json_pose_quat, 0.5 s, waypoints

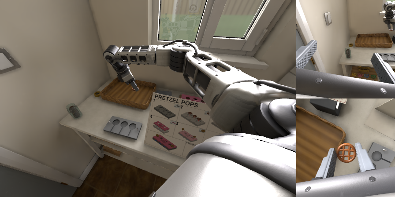R 535 -269 239, -11 -39 -91, -97 26 0, 38. L 339 423 423, 77 -63 -7, -61 -71 -35, 110. Base. Head -36 42. Camera 107 -49 574, 60 -44 -67, -59 -81 0
{"right": {"position": [0.535, -0.269, 0.239], "rotation": [0.165, 0.595, -0.776, 0.126], "gripper": 0.038}, "left": {"position": [0.339, 0.423, 0.423], "rotation": [0.110, 0.634, -0.365, 0.673], "gripper": 0.110}, "base": [0.000, 0.000, 0.000], "head": [-0.630, 0.733]}

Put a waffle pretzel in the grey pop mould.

{"right": {"position": [0.513, -0.179, 0.260], "rotation": [0.135, 0.726, -0.657, 0.151], "gripper": 0.037}, "head": [-0.629, 0.733]}
